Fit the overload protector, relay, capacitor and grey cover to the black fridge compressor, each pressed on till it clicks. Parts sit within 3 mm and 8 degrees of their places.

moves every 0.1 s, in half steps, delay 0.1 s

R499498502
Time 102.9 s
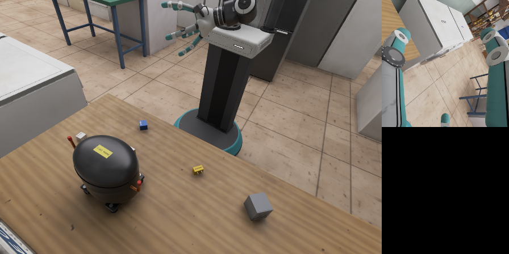C545 R490568449410539518520500598158t500410647i585472647m553573647r447573647l415472647e552476513

B503501500
B511503500
R499500502 B521507500
B531510500
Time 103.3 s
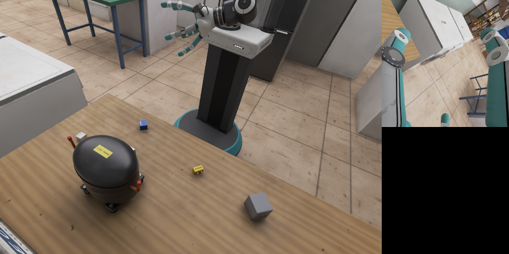C545 R490567446410539518520501598158t500410647i585472647m553573647r447573647l415472647e552476511

B539513500
B545514500
B548515500
B549515500
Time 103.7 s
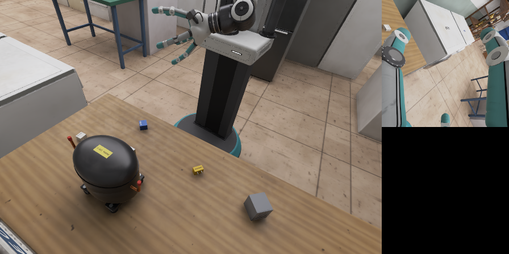C545 R484568428410539518520500598158t500410647i585472647m553573647r447573647l415472647e547476495

B547515500
B543514501
B537512501
B529509500
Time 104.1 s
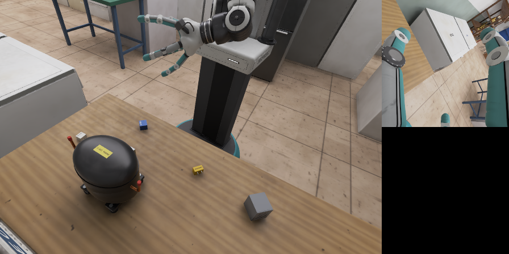C545 R477568407410539518520500598158t500410647i585472647m553573647r447573647l415472647e540476474

B519506500
B508502500
hold
hold
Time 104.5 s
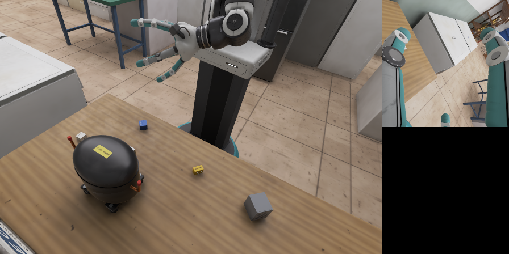C545 R475568401410539518520500598158t500410647i585472647m553573647r447573647l415472647e537476466

hold
hold
hold
hold
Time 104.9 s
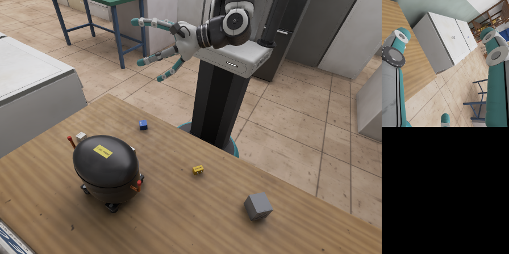C545 R475568401410539518520500598158t500410647i585472647m553573647r447573647l415472647e537476466

hold
hold
R499504502e500506500
R499518502e500520500
R501532503e500534500
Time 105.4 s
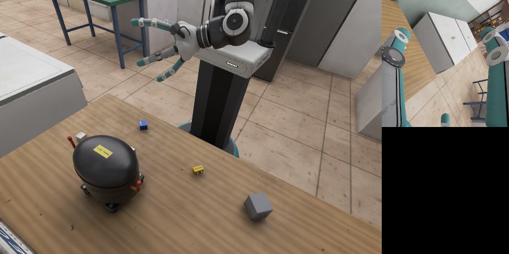C545 R475568401410539518520500598158t500410647i585472647m553573647r447573647l415472647e537476466

R500544504e499542497
R498552503e499544490
R499548502e500542493
R499540502e500540500
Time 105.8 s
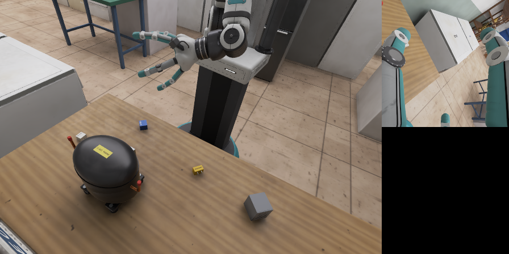C545 R475578401410539518520500598158t500410647i585472647m553573647r447573647l415472647e537485464

R500538504e500540500
R500536504e500540500
R499536502e500540500
R499536502e499540502
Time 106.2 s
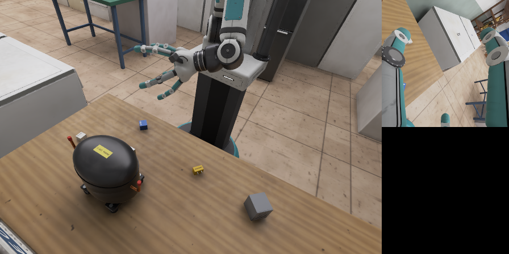C545 R475588401410539518520500598158t500410647i585472647m553573647r447573647l415472647e537496464

R499536502e501540503
R500528504e500540507
R500514504e501526510
R499502502
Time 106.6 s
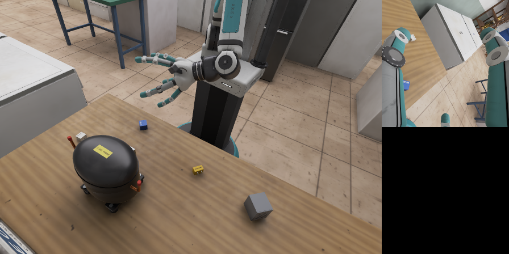C545 R475595401410539518520500598158t500410647i585472647m553573647r447573647l415472647e537502465

hold
hold
hold
R498500503498500499500
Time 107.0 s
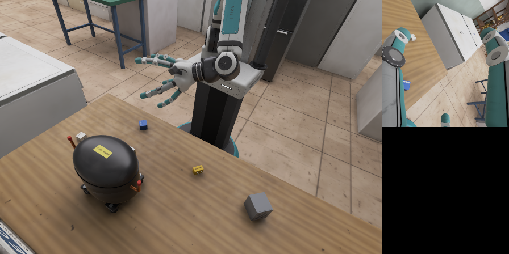C545 R475595401410539518520500598158t500410647i585472647m553573647r447573647l415472647e537503466

R491504504489504498500t500504500i496501500m498497500r502497500l504501500
R481506505476508497500t500507500i493502500m496494500r504494500l507502500
R471508506465510496500t500510500i491503500m494492500r506492500l509503500
R466510506458514496500t500510500i491503500m494492500r506492500l509503500
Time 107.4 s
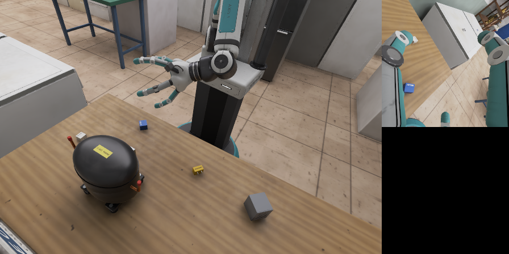C545 R471597401411543516525515596149t500418647i578474647m548567647r452567647l422474647e536503468

R462512505452518495500t500508500i490503500m494492500r506492500l510503500
R458514508449520493500t500506500i490503500m494492500r506492500l510503500
R455514508445522491500t500505500i490504500m494491500r506491500l510504500
R454516507445524491500t500506500i490504500m494491500r506491500l510504500
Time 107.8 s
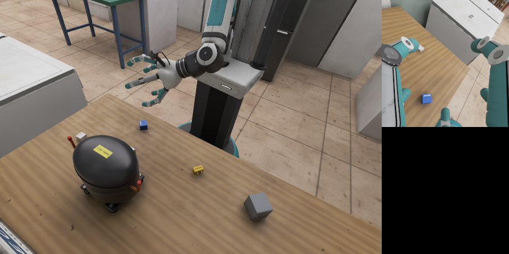C545 R464600402415552512538544581128t500427647i567478647m542558647r458558647l433478647e535502470

R454516507446526489500t500507500i490504500m494491500r506491500l510504500
R455516506447526487500t500508500i489503500m493491500r507491500l511503500
R455514506447528487500t500508500i489503500m493491500r507491500l511503500
R454514507449530488500t500508500i489503500m493491500r507491500l511503500
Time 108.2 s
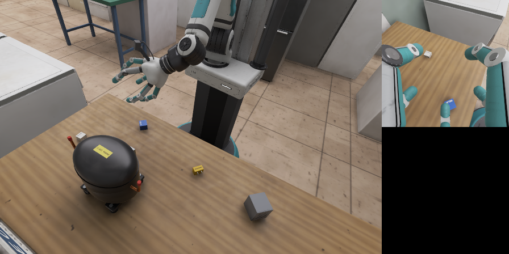C545 R454604403422562505556567548104t500436647i555482647m534547647r466547647l445482647e533502474

R454514507450530487500t500508500i495502500m497496500r503496500l505502500
R454514507451530485500t500508500i496501500m497496500r503496500l504501500
R454514507452532483500t500509500
R454516507454534484500t500505500
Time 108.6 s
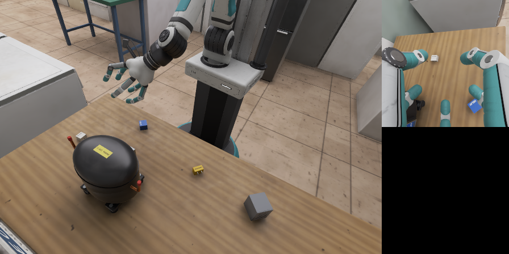C545 R444608404430571497571570506086t500446647i547484647m529540647r471540647l453484647e531502475

R454516507455536482500t500501499i498501499l502501499
R454516507456536481500t500502500i499500500l501501500
R454514507456536481500
R454514507457538479500t500502500
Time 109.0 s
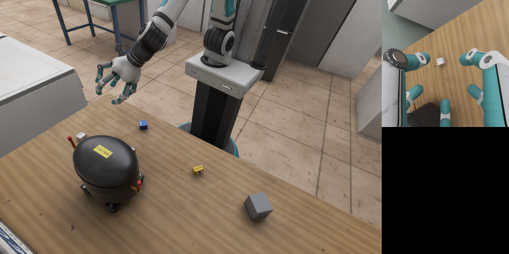C545 R434612404438578489575555463082t500450647i546485647m528539647r472539647l454485647e527503474

R455514506459538478500
R455516506460538477500
R455516508463538476500
R455514508465538477500
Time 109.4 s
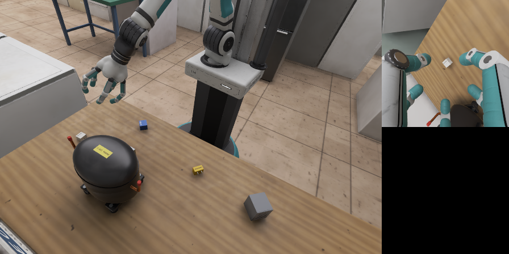C545 R423616405449584480564521426081t500451647i546485647m528539647r472539647l454485647e518505471

R462512505468534479500
R466510506473530479500
R474508505480526483500
R482506503484520488500
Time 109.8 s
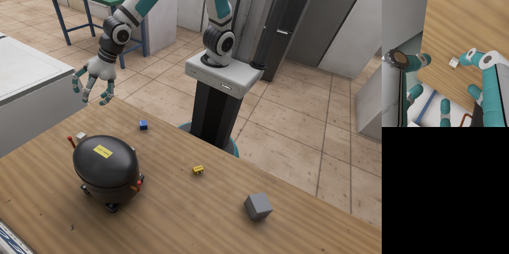C545 R416619406456586474548498412081t500451647i546485647m528539647r472539647l454485647e513506470

R492502502
R498498503497502498500
hold
hold
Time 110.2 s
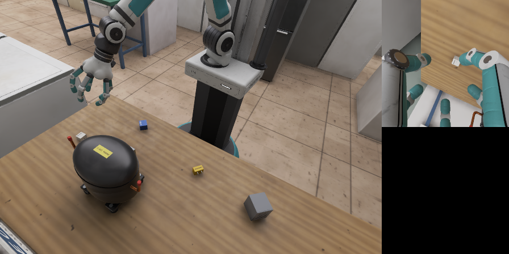C545 R414620406458587472542491410081t500451647i546485647m528539647r472539647l454485647e510507469

hold
hold
hold
R502498504
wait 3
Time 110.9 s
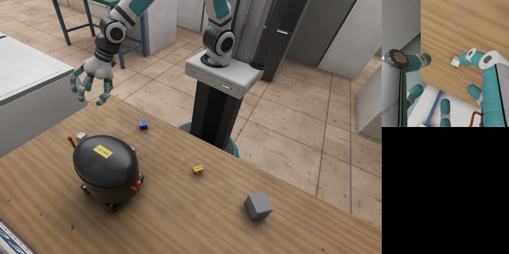C545 R414620406458587472542491410081t500451647i546485647m528539647r472539647l454485647e510507470

R492508493508492495500t500504500i496502500m497496500r503496500l504501500
R480520483518482490500t500504499i494503498m496494498r504494498l507502498
R465538470526468488500t500519495i474509491m484478491r516478491l526508491
R455548462529458487500t500502500i499500500m499499500r501499500l501500500
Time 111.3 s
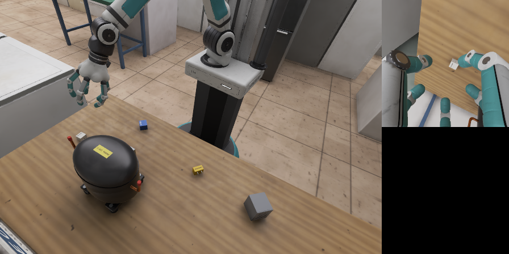C545 R411623404465591476550497414070t500456646i541487646m525534646r475534646l460487646e506510467

R451556457528452489500i505498502
R451554457524450486500
R459544467521460480500
R470530475519470472500
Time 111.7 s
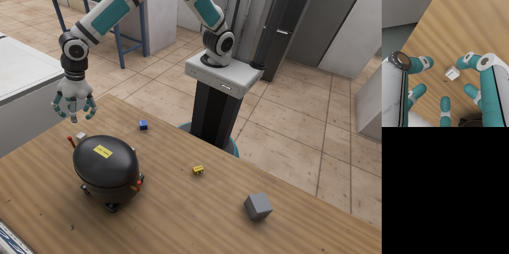C545 R401635394483598487578505437069t500457646i540487646m524534646r476534646l460487646e489524455

R477522480516476472500m501501500r499501500
R478520482512478479500
R485516486508484486500
R494508494502492492500
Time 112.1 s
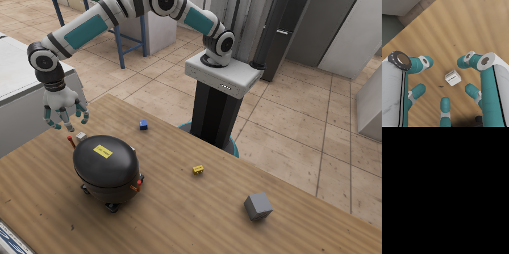C545 R396641390503600497588496452071t500456646i541487646m525535647r475535647l459487647e476543446

hold
R501496503
hold
R500504500
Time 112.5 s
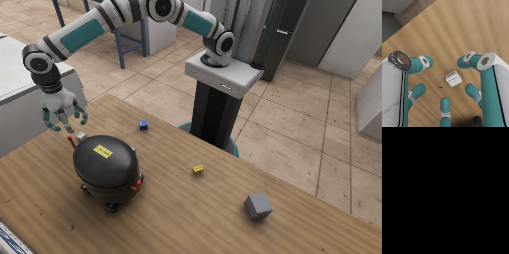C545 R396642390505600498589494454071t500456646i541487646m525535647r475535647l459487647e474547445

R500520500
R501532503
R501538503501500503500
R501536503
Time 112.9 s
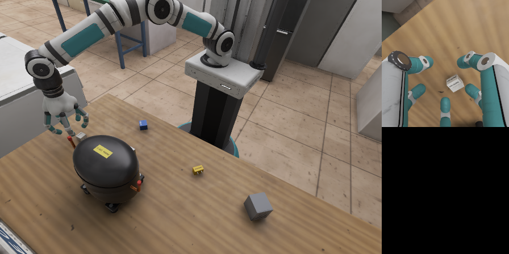C545 R396647390505600498589495454071t500456646i541487646m525535647r475535647l459487647e473549444

R502530501
R500522500
hold
R502502501
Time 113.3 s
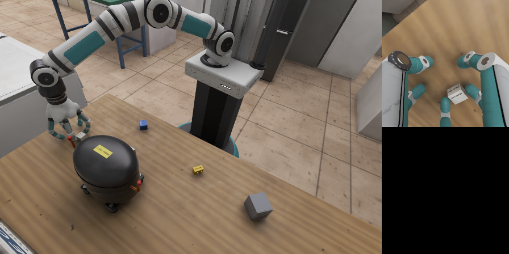C545 R396653390504600498589495454071t500456646i541487646m525535647r475535647l459487647e472552444

Rt500501500i499500500m499499500r501499500l501500500
Rt500504500i496501500m497496500r503496500l504501500
Rt500507500i493502500m495494500r505494500l507503500
Rt500510500i496502500m497496500r503496500l506502500
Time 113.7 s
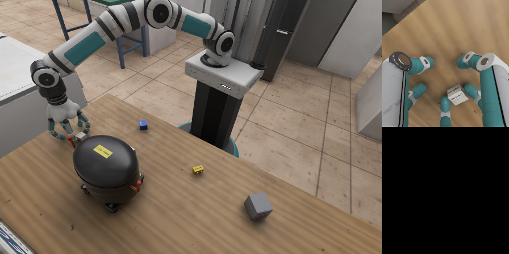C545 R396654390504600498589496454066t500459646i539487646m524533647r476533647l461487647e472552443

Rt500504500i496502500m497496500r503496500l505502500
Rt500504500i496502500m497496500r503496500l505501500
Ri496501500
Rt500503499i497501499m498497499r503497499l503501499
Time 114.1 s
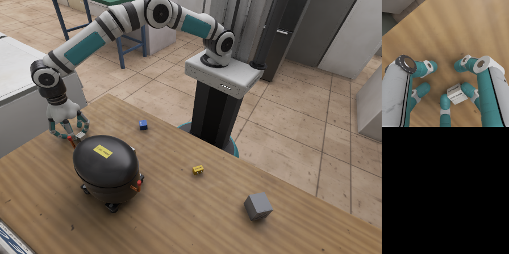C545 R396653390504600498589496454053t500466646i533490646m521528647r479528647l468489647e472552443

R502496501t500505498i494502497m495494497r505494497l507502497
R502486501t500506498i493502497m494493496r506493496l508503497
R502470501t500506498i492502497m493493496r507493496l508503497
R501458503i495501499
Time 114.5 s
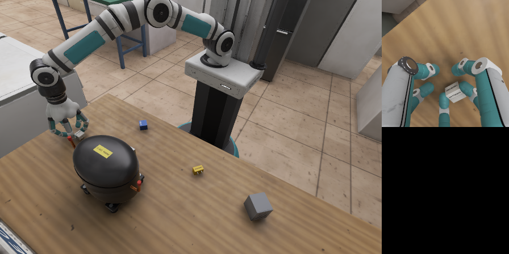C545 R396652389504600498589496454043t500472644i527492644m520523645r480523645l475492644e472551444

R501454503t500494502i505498503m499505502r501505502l493498503
R502458501t500493503m499507503r501507503
R502464501m499507503r501507503
R502476501m498504501r502504501
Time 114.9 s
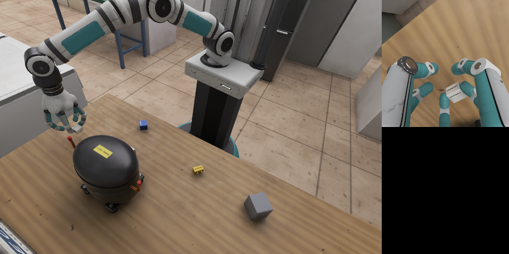C545 R396643390504600498589496454050t500468646i529490646m521526647r479527647l471491646e474548445

Rm497502500
Rr503500500
Rm497500499
Rm496499499r504498499
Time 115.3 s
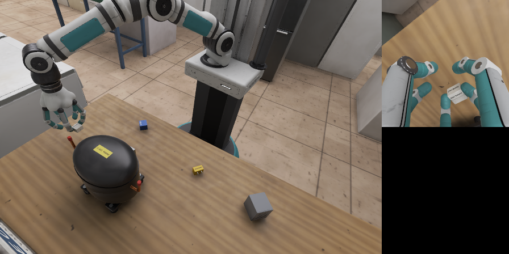C545 R396641390504600498589496454054t500468647i530490646m520529648r479529648l469490646e474547445

Rm496498499
R502498501500502500500m496498499r504498498
R520494502498512503500m496497499r504497498
R541490501494524506500
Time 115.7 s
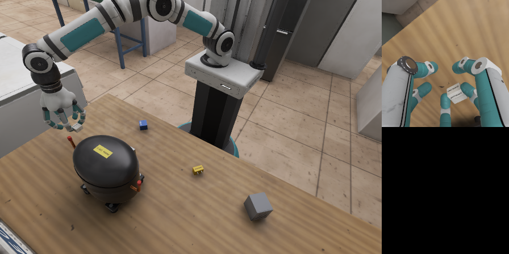C545 R396641390504600498588496452052t500467647i530490646m520528647r480528647l469490646e474547445

R553486501487530513500r504498498
R555490502482532522500m495498499
R555490502479530527500r505498499
R557490501475532527500m495498498
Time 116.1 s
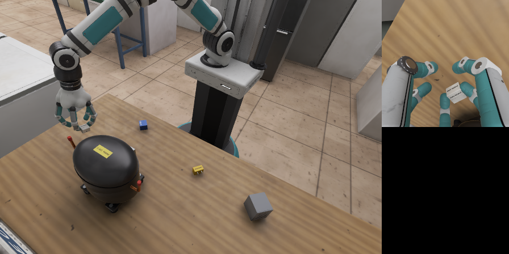C545 R407639389489599488575500434050t500467647i530490646m520527647r480526646l469490646e484531449

R566490502467536525500
R571490505462540524500
R586486504463548511500m495499499r506499499
R604482501467554490500m494499499
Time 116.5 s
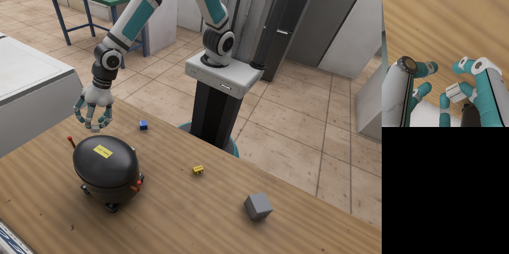C545 R421637389466589471554493416049t500467647i530490646m520526647r480526647l469490646e500516457

R612480499473558475500
R612480499478560466500r506499498
R606482498493560456500m494500498
R597482497511556446500r507499498
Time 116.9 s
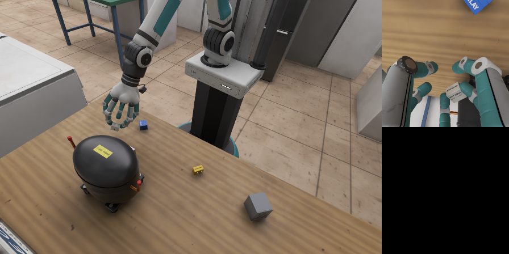C545 R448632389472591471502470404049t500467647i530490646m520526647r480526647l469490646e516507463

R594482495520556447500
R594482495522558455500m493500499r507500499
R572486492515548471500
R543492486504532486500
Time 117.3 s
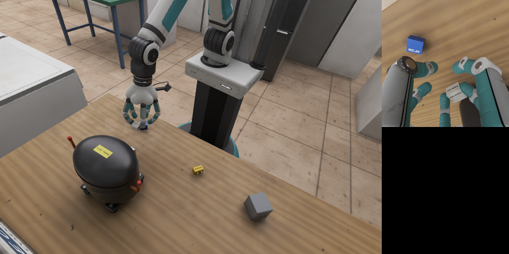C545 R466629388493599489461487409050t500467647i530490646m520526647r480526647l469490646e519507462

R518496490500516496500
R504498498
Rm492499498r507499498
hold
hold
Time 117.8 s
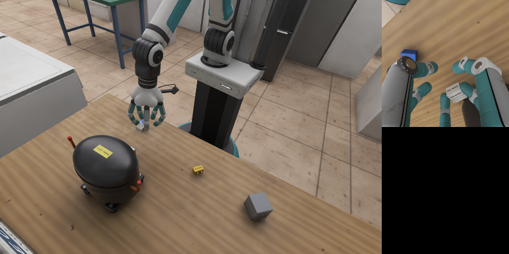C545 R470629386495599491451489414050t500467647i530490646m520527647r480526647l469490646e520507460

Rm492498498r508499498
hold
R499498502
Rm491498498
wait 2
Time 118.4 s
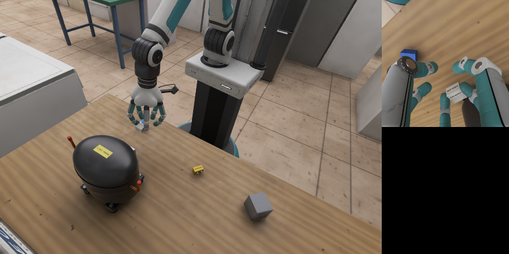C545 R470629386495599491451489414050t500467647i530490646m520526647r480526647l469490646e520507460

R511498490498500499500
R522498478r509499498
R527500474
R524500475498500499500
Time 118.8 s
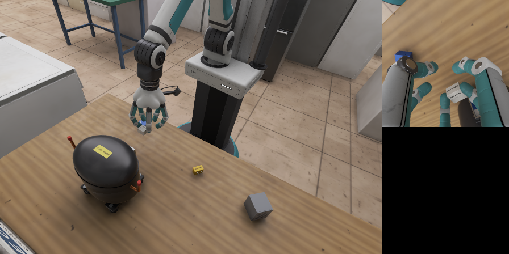C545 R473629383495599490451489414050t500467647i530490646m520526647r480526647l469490646e520507459

R515498486
hold
Rm491498498
hold
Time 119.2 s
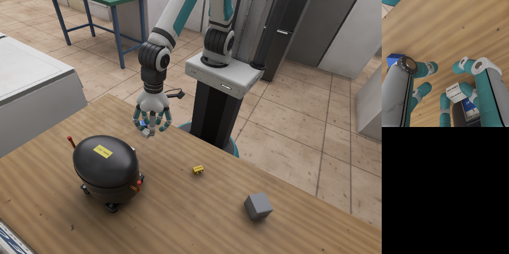C545 R475629380495599490451489414050t500467647i530490646m520526647r480526647l469490646e521508458

R497500501
R489500487r510499498
R480500472501500498500m490498497
R475498464
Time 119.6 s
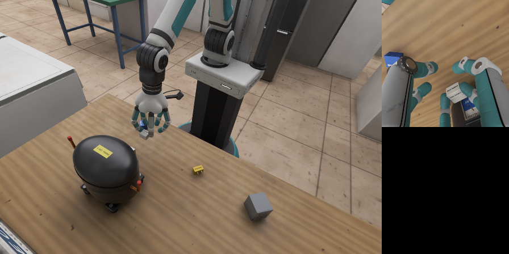C545 R474629377496599490451489414050t500467647i530490646m520526647r480527647l469490646e520508457

R474498461
R475498464500498500500r510498497
R478500471
R487500483500500500500
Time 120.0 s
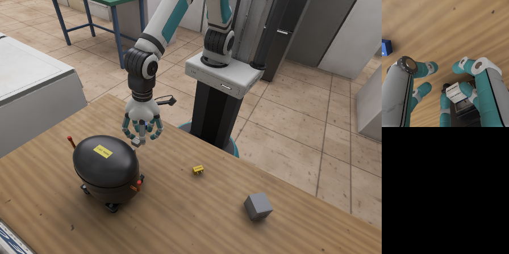C545 R468629369497600491452490413050t500467647i530490646m519526647r480527647l469490646e516513450

Rm490499497
R501496503500500500500r511498497
hold
Rm490499498
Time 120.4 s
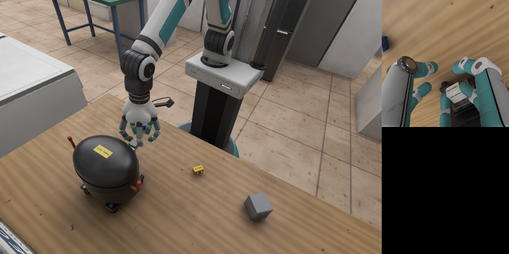C545 R467630367497600491451491413050t500467647i530490646m519526646r480527647l469490646e514514448

R499498502
R498496499502502501500
R499496497502504501500
R499496495
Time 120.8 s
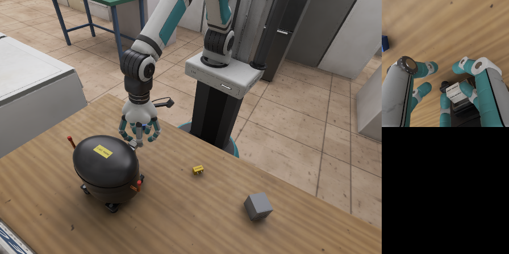C545 R467629367496600492450491414050t500467647i530490646m520526647r480527647l469490646e514514448

R495498492496502502500
R494502494489500507500
R497504498478500513500m489499497
R498504499472500516500
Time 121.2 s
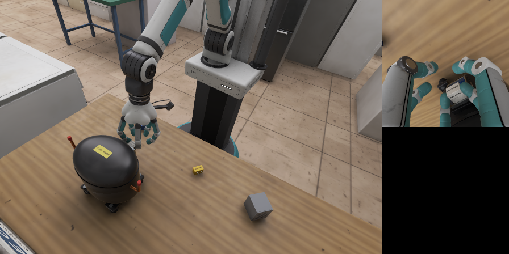C545 R466630365492599486450484415050t500467647i530490646m520526647r480527647l469490646e515514448

R499504502475500515500r511498497
R499502502485500510500
R499498502493500503500m489499497
Rr512498497
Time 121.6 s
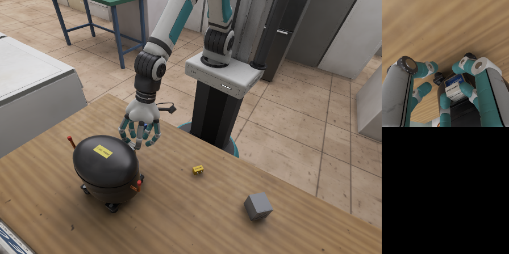C545 R466631364484595472452468418050t500467647i530490646m519526647r480526647l469490646e518511452

hold
hold
R501498503
hold
hold
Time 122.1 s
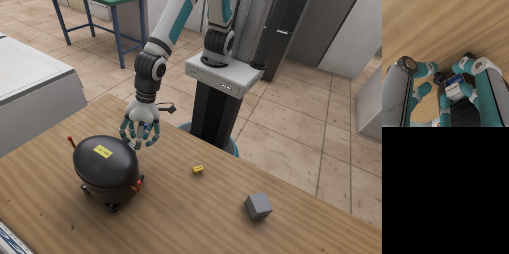C545 R466631364484595472452468418049t500467647i530490646m520526647r481526647l469490646e518511453

R499496502t500497500i503499500m490501497r510500497l497499500
R497496501t500498500i502500500r511500497l498499500
R499498502t500496500i505499500m492504498r508503497l496498500
R501498505t500499500i502500500m491502498r509501497l499499500
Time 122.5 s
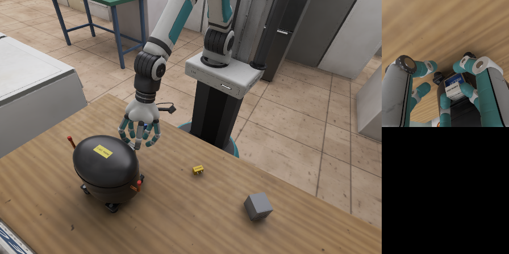C545 R466631364484595472452468418052t500465647i532490646m520527646r481527646l467489646e518511452

R503498507t500496500i504498500m493505498r507504497l496499500
R503498507t500499500i502499500m493503498l498500500
R502498508t500496500i504498500m496505498r505505498l496499500
R502498508t500499500i502500500m496502499r505503499l498500500
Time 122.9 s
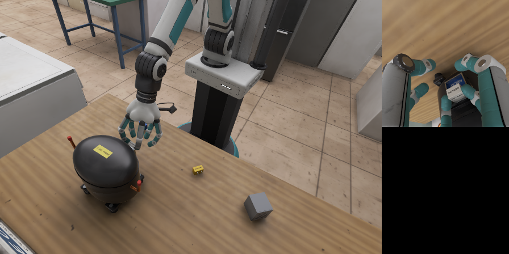C545 R466631365484595472452468418059t500462647i536488646m520532646r480531645l464488647e518511453

R502498508t500495500i504499500m498504499r502505499l496499500
R503498507t500498500i502500500m498502499r502502500l498499500
R503498507t500495500i504498500m500505500r500505500l496498500
R502500508t500493500i507498500m503507500r497507500l493498500
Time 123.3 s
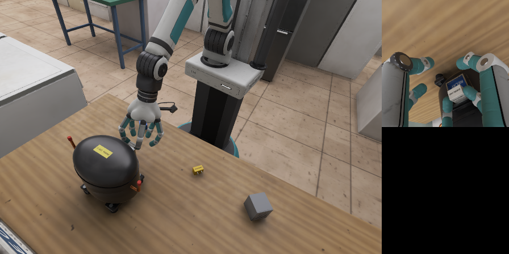C545 R467631366484595472452468418067t500458647i539487646m521536646r479536646l461487647e518510453

Ri507498500m504508500r496508500l493498500
Rm506505500r494505500
Rm505499501r495499501
Rm504497501r496497501
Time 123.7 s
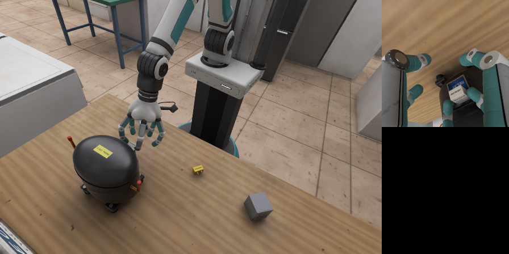C545 R467632366484595472452468418083t500452647i546485646m526543646r474543646l454485647e518510454

R501500505499496502500t500498500i502499500m503498501r497499501l498499500
R505508524503482507500t500497500i503499500m502501500r497501500l497499500
R509516540506466510500t500498500i501499500m501500500r499500500l499499500
R513514540506454513500t500496500i504499500m502503500r498503500l496499500
